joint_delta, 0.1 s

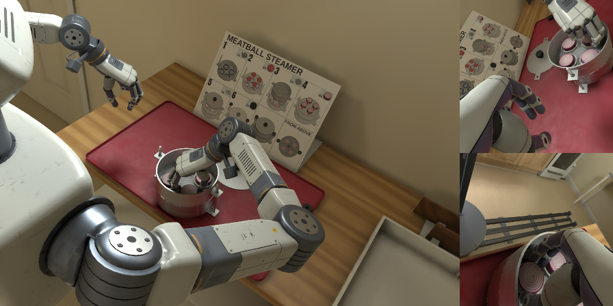R joints 65 26 -81 84 104 -76 -80, 470 -33 83, 1 0 -100, -64 77 0, 41, tips 15 18 124, 24 74 125, 6 74 125, -10 42 56, -22 42 51. L joints 89 69 -96 113 96 -48 -14, 501 235 206, 0 0 -100, -58 82 0, 25, tips 15 -27 125, 24 -67 126, 6 -67 125, -10 -40 66, -21 -39 59. Torso joints 799. Base. Camera -104 -451 952, 62 34 -71, 58 -80 12

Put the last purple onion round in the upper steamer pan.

R499501500502499503505507t500496500i500505500m500505500r500499500l500500500 L500500500500500500500501t500501500i500500500m500500500r500500499l500500500 B500500500
